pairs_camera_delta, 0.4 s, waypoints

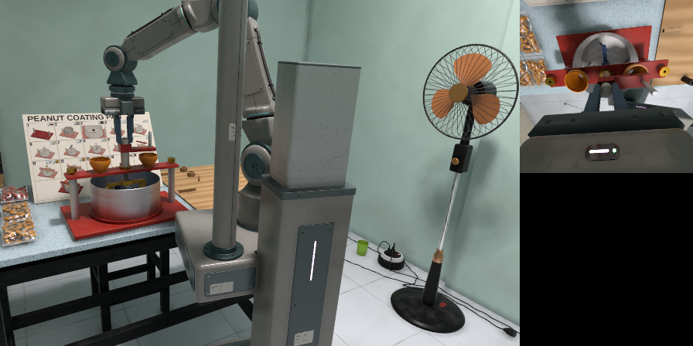R -396 -100 1090, -6 95 29, 81 -12 57, 21. Base. Camera 489, 7 -95 -29

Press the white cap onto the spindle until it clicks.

position x=+1 y=+1 z=+0 rotation rx=+0.1 ry=+0.0 rz=-0.1 grip=+14 | base forward=+0 left=+0 turn_left=+0.0
